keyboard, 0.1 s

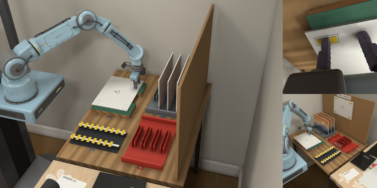R -60 1135 1633, 1 100 0, -32 1 -95, 44. Base. Camera 1181, -2 60 80, 100 4 0

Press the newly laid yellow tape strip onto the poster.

-
